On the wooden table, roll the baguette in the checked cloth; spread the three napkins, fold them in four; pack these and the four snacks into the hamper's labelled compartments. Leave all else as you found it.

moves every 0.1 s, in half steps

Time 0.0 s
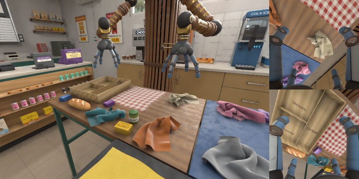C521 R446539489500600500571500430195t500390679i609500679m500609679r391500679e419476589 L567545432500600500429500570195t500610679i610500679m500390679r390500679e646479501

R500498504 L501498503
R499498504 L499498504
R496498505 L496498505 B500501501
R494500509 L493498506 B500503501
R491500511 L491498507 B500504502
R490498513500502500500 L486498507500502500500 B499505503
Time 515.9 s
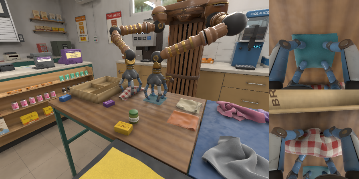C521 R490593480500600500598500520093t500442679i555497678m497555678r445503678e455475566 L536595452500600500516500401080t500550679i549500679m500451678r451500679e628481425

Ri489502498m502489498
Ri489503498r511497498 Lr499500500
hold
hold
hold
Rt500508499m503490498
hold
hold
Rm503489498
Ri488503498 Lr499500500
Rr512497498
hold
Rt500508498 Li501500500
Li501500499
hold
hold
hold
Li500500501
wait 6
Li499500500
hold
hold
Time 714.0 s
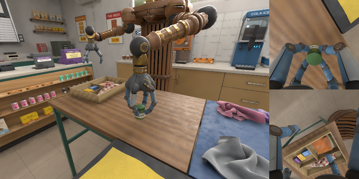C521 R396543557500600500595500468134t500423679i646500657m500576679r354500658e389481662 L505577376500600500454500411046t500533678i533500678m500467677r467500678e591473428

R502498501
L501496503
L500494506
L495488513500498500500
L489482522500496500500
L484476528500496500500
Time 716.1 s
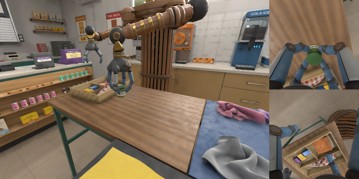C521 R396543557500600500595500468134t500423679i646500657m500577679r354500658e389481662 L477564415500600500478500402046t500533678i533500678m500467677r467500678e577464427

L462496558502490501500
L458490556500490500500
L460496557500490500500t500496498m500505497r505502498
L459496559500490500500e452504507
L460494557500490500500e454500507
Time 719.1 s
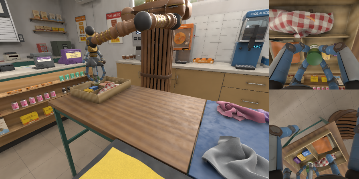C521 R396543557500600500595500468134t500423679i646500657m500577679r354500658e388481661 L419571491500600500524500403046t500534678i533500678m500468677r467500678e513473453

L500530506
L501530503e489516511
L503528499
L503526499
L504524501i495502498r505500498
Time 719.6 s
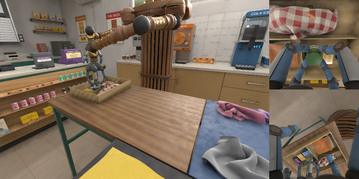C521 R396543557500600500595500468134t500423679i646500657m500577679r354500658e388481661 L418580491500600500524500403046t500534678i533500678m500468677r467500678e512478455

L504524501500498500500
L504520501
L504516501
L502512501
L502510501
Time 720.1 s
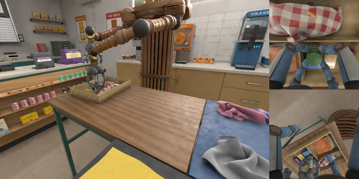C521 R396543557500600500595500468134t500423679i646500657m500577679r354500658e388481661 L418586492500600500525500403046t500534678i532501678m500468677r467500678e511482456

L504506500
L504502500
hold
L502498501
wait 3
Li495500498r505501498
hold
L504496500
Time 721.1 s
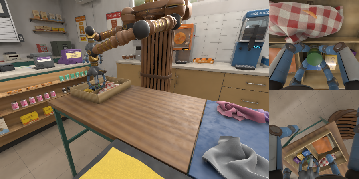C521 R396543557500600500595500468134t500423679i646500657m500577679r354500658e388481661 L419587491500600500525500403046t500534678i532500678m500468677r467500678e512483456

hold
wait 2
Lt500498499i497500499m500502499r503501499
Lt500501500i499500500m500501500r501500500
Li501500500m500499500r499500500
Lt500501500i502500500m500498500r498500500
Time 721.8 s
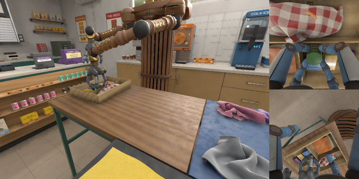C521 R396543557500600500595500468134t500423679i646500657m500577679r354500658e388481661 L419587491500600500525500403049t500535678i534500679m500467677r465500679e512483456

Lt500502500i502500500m500497500r498500500
Lt500503500i503500500m500497500r497500500
Lt500503500i505500500m500497500r496500500
Lt500503500m500497501
Lm500497501r497500500
Li502500500m500497501
Lm500498501
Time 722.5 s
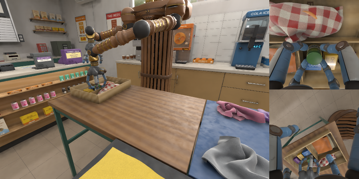C521 R396543557500600500595500468134t500423679i646500657m500577679r354500658e388481661 L419587491500600500525500403059t500540678i540500678m500461678r460500678e512483456

hold
L503494499
L503490499e492492503
L504486501
L503482503
L502478501t500502500i501500500m500499500r499500500
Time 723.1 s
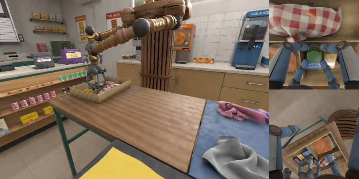C521 R396543557500600500595500468134t500423679i646500657m500577679r354500658e388481661 L419584491500600500525500403060t500540678i540500678m500460679r460500679e512481455

L502478501
L504476501t500503500i503500500m500497500r497500500
L504474500
L503472499t500504500i504500500m500496500r496500500
L502470501
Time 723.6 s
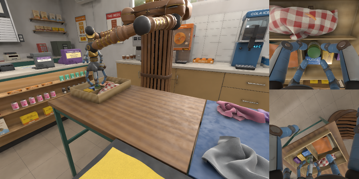C521 R396543557500600500595500468134t500423679i646500657m500577679r354500658e388481661 L419578491500600500525500403067t500543678i543500679m500457679r457500679e512477454

L503468503t500503500i504500500m500496500r496500500e496478500
L504470501
L503476499t500502500
L502484501
L502490501
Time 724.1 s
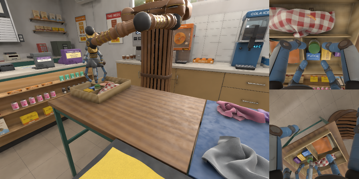C521 R396543557500600500595500468134t500423679i646500657m500577679r354500658e388481661 L419571491500600500525500403074t500547678i547500679m500453679r453500679e513473453

hold
hold
hold
Rt500499500m500501500 L504494500i501500500m500499500r499500500
R504496501t500498500m500503500 L507490499t500502500i503500500m500497500r497500500
R503494503t500497500 L510482497
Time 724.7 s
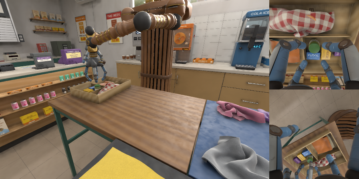C521 R396543557500600500595500468136t500422679i646500657m500577679r354500658e388481661 L419570491500600500525500403076t500548678i548500679m500452679r452500679e513472453

R504494506m500503500 L512476496t500503500i503500500m500497500r497500500
R504494506t500496500m500504500 L515470495t500504500i504500500m500496500r497500500
R504492506t500498500m500502500 L517468496r497500500
R504492506t500495500m500505500 L519468495t500505500i505500500m500495500r495500500
R504492506t500499500m500502500 L522470494t500503500i503500500m500497500r497500500e507480492
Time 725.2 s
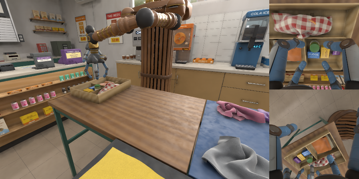C521 R396542559500600500595500468145t500417679i646500657m500582679r354500658e389480663 L423562490500600500525500403087t500553678i553500679m500447679r447500679e517468450

R506492507t500494500m500506500 L522472494t500505500i505500500m500495500r495500500
R506494507t500499500m500502500 L524476494t500503500i503500500m500497500
R506494507t500494500m500506500 L526480493t500505500i505500500m500495500r494500500
R504492506t500499500m500501500 L525482493t500502500i503500500m500497500r497500500
R504492506t500494500m500506500 L527484492t500505500i506500500m500494500r495500500
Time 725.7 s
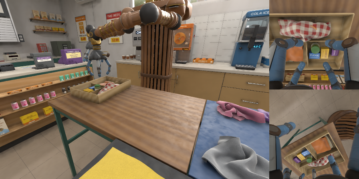C521 R396540560500600500595500468157t500412679i646500657m500588679r354500658e390480664 L428556488500600500525500403099t500560678i559500679m500441679r440500679e522464446

R506492507t500499500m500502500 L529484492t500503500i503500500m500497500r497500500
R506492507t500494500m500507500 L530486490500502500500t500506500i506500500m500494500r494500500
R504494506t500499500m500502500 L532486491t500502500i503500500m500497500r497500500e515490489
R504494506t500494500m500506500 L532486491t500506500i506500500m500494500r494500500e520488489
R503492508t500499500m500501500e501498498 L534486490t500503500i503500500m500497500r497500500e522488489
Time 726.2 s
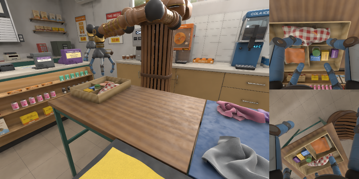C521 R397539562500600500595500468167t500407679i646500657m500593679r354500658e391479666 L436553485499600500524500403111t500565678i565500679m500435679r435500679e529461441

R504492506t500493500m500506500e500498500 L536486491t500506500i506500500m500493500r493500500
R504492506t500498500m500502500e500496500 L536486491501502498500t500502500i503500500m500497500r497500500
R504492506t500494500m500507500 L536486491t500506500i507500500m500493500r494500500
R504492506t500499500m500502500 L539488490t500502500i503500500m500498500r498500500
R504492506t500494500m500506500 L541488489t500507500i507500500m500494500r493500500
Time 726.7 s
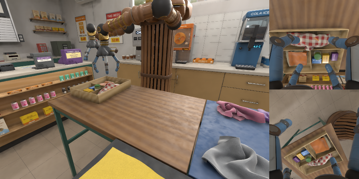C521 R397537564500600500595500468181t500399679i646500657m500601679r354500658e391478667 L446549482500600500523500403125t500572678i573500679m500427679r428500679e538458437

R506494507t500498500m500501500 L543488489t500502500i502500500m500498500r497500500
R506494507t500494500m500506500 L543488489t500507500i506500500m500493500r493500500
R504494506t500499500m500502500 L543488489t500502500i502500500m500497500r498500500e532486489
R502494505t500494500m500506500 L546490488t500506500i507500500m500493500r493500500
L548490487500502500500t500502500i503500500m500498500r498500500
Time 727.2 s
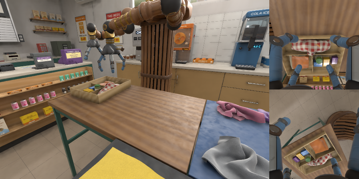C521 R398536565500600500595500468193t500394679i646500657m500607679r354500658e392477669 L457547478500600500523500403138t500579679i578500679m500421679r422500679e549455433

L548488487t500507500i507500500m500493500r493500500
L548490487t500502500i502500500m500498500r498500500
L550490488t500506500i507500500m500493500r493500500
L552490489t500501500i501500500m500499500r499500500e542490491
L553492487t500506500i506500500m500494500r494500500e546484493
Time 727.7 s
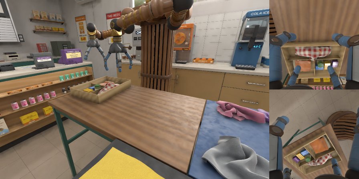C521 R398536565500600500595500468195t500390679i646500657m500610679r354500658e392477669 L470544475499600500522500402151t500586679i585500679m500415679r415500679e562453429

L554494485501502498500t500501500i501500500m500499500r499500500
L555492486t500506500i507500500m500493500r493500500
L557490486t500501500i502500500m500498500r498500500
L560494485t500506501i506500500m500494500r493500500
L561494483t500501500i501500499m500499499r499500499e559488498
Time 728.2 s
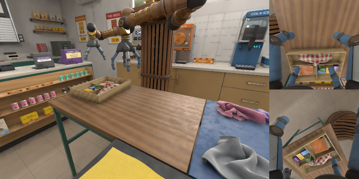C521 R398536565500600500595500468195t500390679i646500657m500610679r354500658e392477669 L485542470500600500521500402162t500591679i591500679m500409679r409500679e578450428

L561494483t500506500i507500500m500493500r494500500
L562494486t500501500i502500500m500498500r498500500
L562496484500502500500t500507500i507500500m500493500r493500500
L565496483t500501500i501500500m500499500r499500500e566492507
L567496484t500506500i506500500m500494500r494500500e567488510
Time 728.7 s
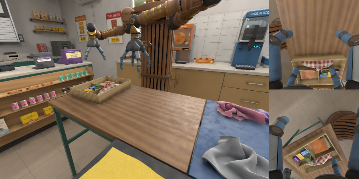C521 R398536565500600500595500468195t500390679i646500657m500610679r354500658e392477669 L502541465499600500520500402175t500598679i597500679m500403679r403500679e597448428

L567496484t500501500i501500500m500499500r499500500e568490512
L569498483t500507500i506500500m500494500r493500500e571496516
L569498483t500501500i501500500m500499500r499500500e570492519
L562498484t500506500i507500500m500493500r494500500
L555498487t500501500i502500500m500498500r499500500
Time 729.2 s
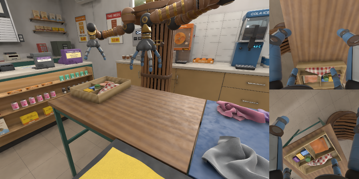C521 R398536565500600500595500468195t500390679i646500657m500610679r354500658e392477669 L520540460499600500520500402187t500603679i603500679m500397679r397500679e618445433

L540498492t500507500i506500500m500494500r493500500
L524498494i504500500
L512500498
L504500500m500499500
L502500501500502500500
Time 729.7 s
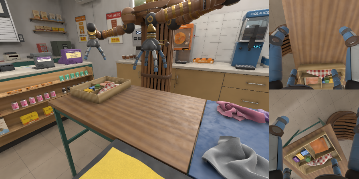C521 R398536565500600500595500468195t500390679i646500657m500610679r354500658e392477669 L526540459500600500520500402195t500610679i610500679m500390679r390500679e624445436

hold
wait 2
L502498501
hold
R504498500
hold
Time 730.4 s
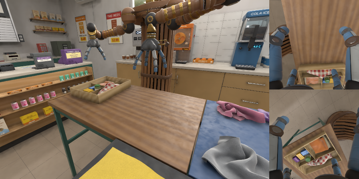C521 R398536565500600500595500468195t500390679i646500657m500610679r354500658e392477669 L526540459500600500519500402195t500610679i610500679m500390679r390500679e624445436

hold
hold
hold
hold
hold
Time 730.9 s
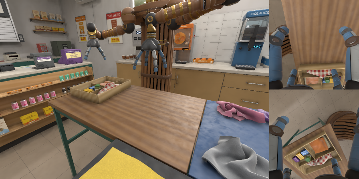C521 R398536565500600500595500468195t500390679i646500657m500610679r354500658e392477669 L526540459500600500520500402195t500610679i610500679m500390679r390500679e624445436

hold
hold
hold
hold
hold
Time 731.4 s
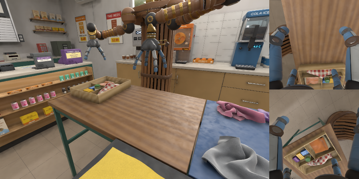C521 R398536565500600500595500468195t500390679i646500657m500610679r354500658e392477669 L526540459500600500520500402195t500610679i610500679m500390679r390500679e624445436

done
